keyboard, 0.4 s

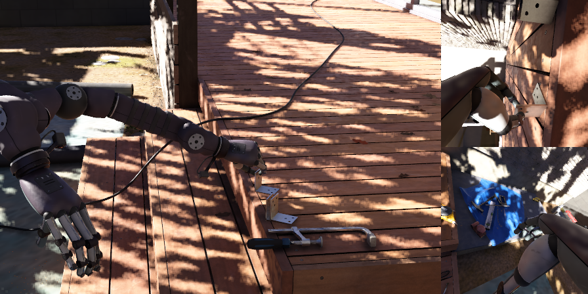R -261 547 1026, 0 100 0, 79 0 -61, 114, tips 15 -24 137, 21 109 141, 4 109 141, -13 110 136, -28 111 118. L 117 731 1883, 43 66 61, -89 21 40, 0, tips 14 -30 139, 15 -49 140, 7 -38 66, -9 -36 57, -23 -36 52. Camera 942, 0 33 95, 100 -1 0

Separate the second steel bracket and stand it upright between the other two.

L> z5 index 0 -4 0 middle 0 3 12 ring 0 3 10 little 0 3 9
